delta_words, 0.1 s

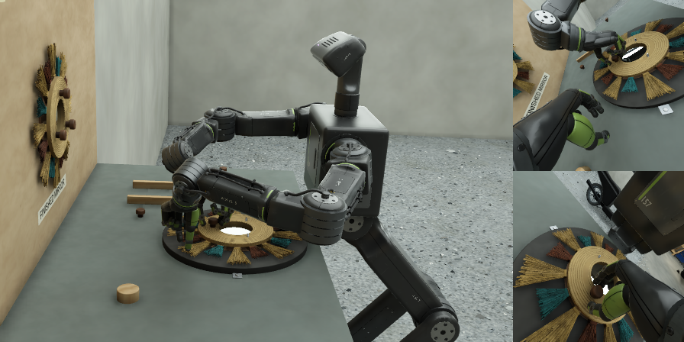R -81 681 1628, 0 100 0, 93 0 36, 34, tips 15 22 125, 24 71 126, 6 71 125, -10 40 66, -21 39 59. L -130 638 1395, 0 100 0, 32 0 -95, 34, tips 15 -22 125, 24 -71 125, 6 -71 125, -10 -40 66, -21 -39 60. Base. Camera 1580, 2 31 95, 100 -6 0

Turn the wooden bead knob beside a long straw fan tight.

R near 1 cw 1 close 1t500502500i500498500m500499500r500500500l500500500 L right 0 open 1t500500500i500501500m500500500r500500500l500500500 B500500500
